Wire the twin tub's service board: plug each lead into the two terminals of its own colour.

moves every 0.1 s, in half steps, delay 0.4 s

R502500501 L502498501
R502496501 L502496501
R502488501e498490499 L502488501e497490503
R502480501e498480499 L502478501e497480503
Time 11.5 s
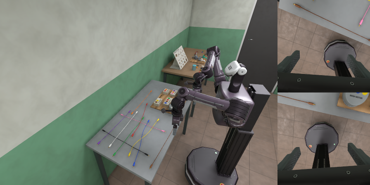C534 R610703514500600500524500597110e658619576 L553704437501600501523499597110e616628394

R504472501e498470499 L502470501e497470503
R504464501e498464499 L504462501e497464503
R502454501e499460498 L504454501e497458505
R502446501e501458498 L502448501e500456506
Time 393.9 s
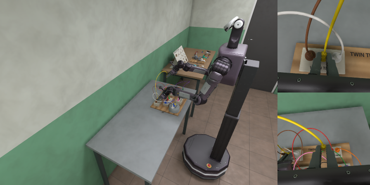C534 R570707633447579531552500586011e685691613 L541758595447579532551500586011e617693504

hold
hold
hold
L502494499501500502510
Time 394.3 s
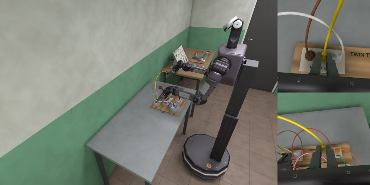C534 R570707633447579531552500586011e685691614 L541758595447579531551500586011e617693504

L502494499501500502508
hold
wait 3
L508494494
L516480491
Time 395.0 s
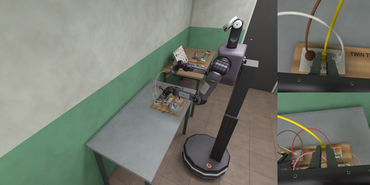C534 R570707633447579531552500586011e685691614 L541758595447579531551500586012e617693504

L525456487
L533428481
L529402481e495498464
L517386490
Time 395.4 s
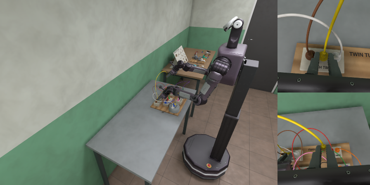C534 R570707633447579531552500586011e685691614 L542755595447579532551500586019e618694502

R504500492 L506378495
R507500480 L502378499
R518500454 L494388489
R529498424 L484408472
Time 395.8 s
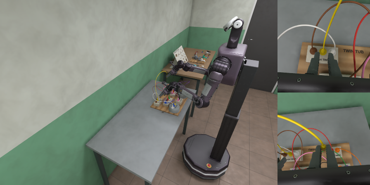C534 R570707633447579531552500586011e685691614 L548735592447578532551500586019e618694494

R535496397 L469438441
R541496377 L451470410
R544498371 L439492391
R542500369 L433500383
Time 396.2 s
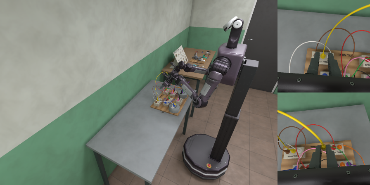C534 R573707626447579531552500586011e687691615 L547714590447579532551500586019e615693494

R542500372 L439500391
R542500375 L449500408
R535508392 L465498436
R524522418 L483498467
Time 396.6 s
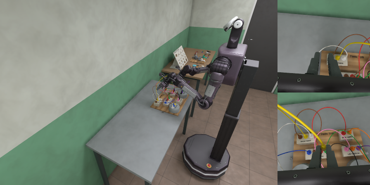C534 R581707600447579532552500586011e686685627 L535708570447579532551500586019e626695495

R509546451
R490574487
R480594507
R478602514 L503498500
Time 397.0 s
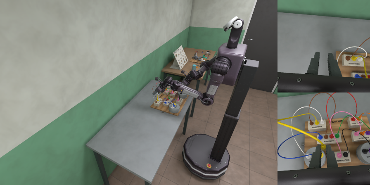C534 R590710573448579532552500586011e669677628 L525709552447579532551500586019e635696508

R486602511
R495598504
R500584500
R503562500
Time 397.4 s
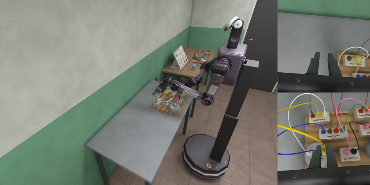C534 R586729573448579532552500585011e671681624 L525709552447579532551500586019e635696508

R503536500
R503514500
hold
hold
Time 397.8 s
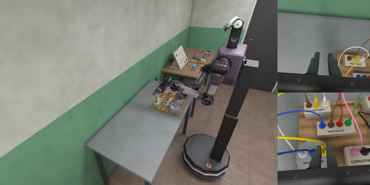C534 R585748573447579532552500586011e673684619 L525709552447579532551500586019e635696508

hold
hold
hold
hold
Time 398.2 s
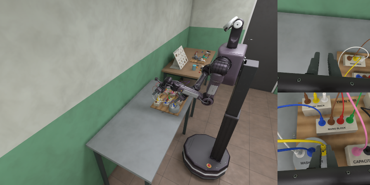C534 R585750573447579531552500586011e674685619 L525709552447579532551500586019e635696508

R502500499
R502504496501498502500
R504508495
R504510495
R504510495
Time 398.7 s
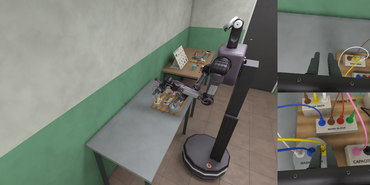C534 R585750573447579532552500586011e674685619 L525709552447579532551500586019e635696508

R503510498
R503510500
R503506500
hold
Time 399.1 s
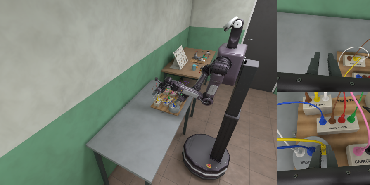C534 R585751572447579531551500586011e673685618 L525709552447579532551500586019e635696508

hold
R503506500
R503512500
R504518499
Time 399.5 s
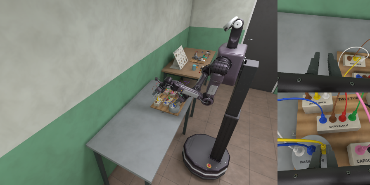C534 R585753572446578532551500586011e673685617 L525709552447579532551500586019e635696508

R506520501500500497500
R506524501
R506520501499500496500
R506520501498498494500
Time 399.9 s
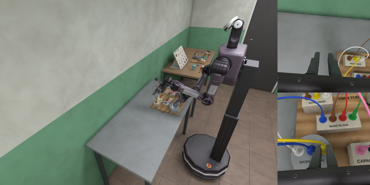C534 R585754572446578532551500586011e673685616 L525709552447579532551500586019e635696508

hold
R506514501499498496500
R503508500
R503500500499500498500e499498506 L500498500
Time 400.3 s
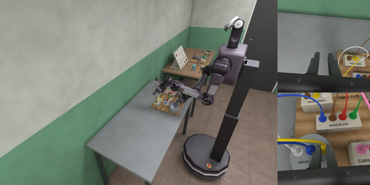C534 R585756572447578532551500586011e673686615 L526708552447579532551500586019e635696508

R503494500
hold
hold
hold
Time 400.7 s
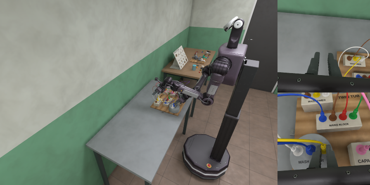C534 R585756572447579532551500586011e673686616 L525709552447579532551500586019e635696508

hold
hold
R502494499501500502510
R502494499501500502508
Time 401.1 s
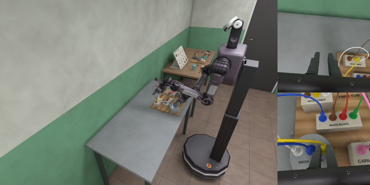C534 R585756572447579531551500586011e673686616 L525708552447579532551500586019e635696508

hold
hold
R507498500
R513486498
R521470492
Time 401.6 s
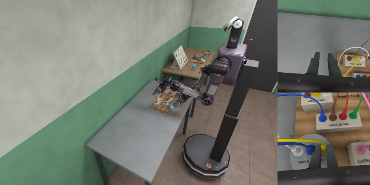C534 R584755572447579532551500586018e673685616 L525708552447579532551500586019e635696508

R528444484
R533416483
R523396488
R512388496
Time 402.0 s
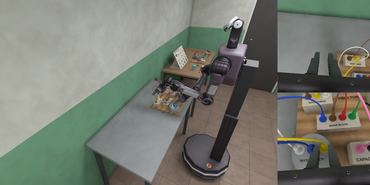C534 R587751571447579532551500586019e673684618 L525709552447579532551500586019e635696508

R504386499500500500500
R502388503
R505406516
R506430535
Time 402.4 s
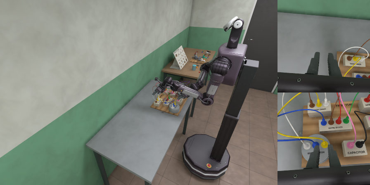C534 R591734568447579531551500586019e670681623 L525708552447579532551500586019e635696508

R508460568
R509486600
R512498620
R514500629
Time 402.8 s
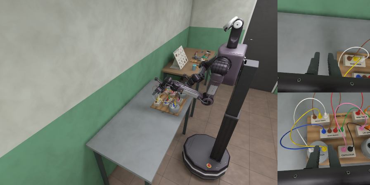C534 R592712571447579531551500586019e668677628 L525709552447579532551500586019e635696508

R513498635
R512498633
R512500623
R510500612
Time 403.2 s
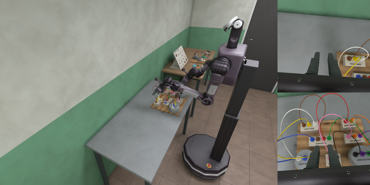C534 R593708593447579531551500586019e683678636 L525709552447579532551500586019e635696508

R509502586
R506504555
R502500526
hold
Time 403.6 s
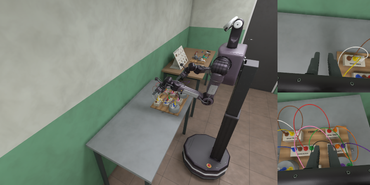C534 R596708622447579531550500586019e708689623 L525708552447579532551500586019e635696508

hold
hold
hold
hold
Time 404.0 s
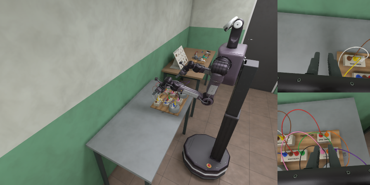C534 R596708632447579531551500586019e711694608 L525709552447579532551500586019e635696508

R500500497
hold
hold
hold
R510498520502502503540e506504481 L525498517502502503540
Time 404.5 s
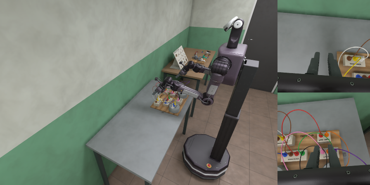C534 R596708632447579531551500586019e711694608 L525708552447579532551500586019e635696508

R522498546506504508540e517506463 L547498537504506509540
R534498569508506514540 L570498555507508512540
R540498585509508516540 L583498565509508516536
R536500575510508513530 L577500560510508513500
R526500555507506510500 L558502544507506510500
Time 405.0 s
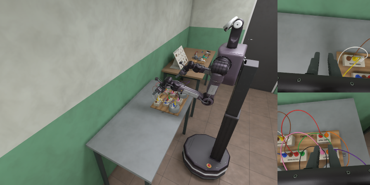C534 R597708634446578532551500586019e711694607 L527708554446578532552500586019e636696507

R513500530504504505500 L528500524
R503500510 L509500508
L501498502
hold
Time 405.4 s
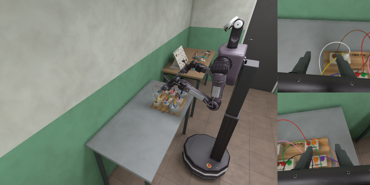C534 R604708650441570540556500583058e715695592 L543708566441570540556500583060e642696490

hold
hold
hold
hold
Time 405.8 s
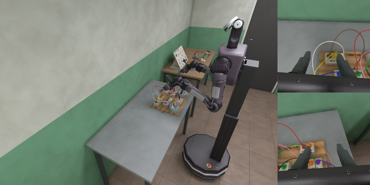C534 R605709655440568542557500582059e715695590 L546709570440568541557500582060e641695485

hold
hold
hold
hold
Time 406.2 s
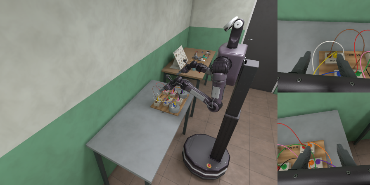C534 R606708654440568542557500582059e715695590 L546708570440568541557500582060e641695486

hold
hold
hold
hold
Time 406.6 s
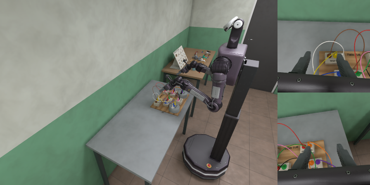C534 R605708654440568542557500582059e715695590 L546709570440568541557500582060e641695486

hold
hold
hold
hold
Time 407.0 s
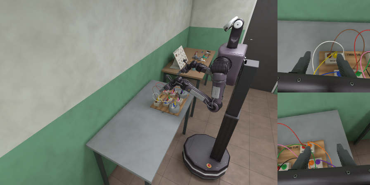C534 R605708654440568542557500582059e715695590 L546709570440568541557500582060e641695486

done
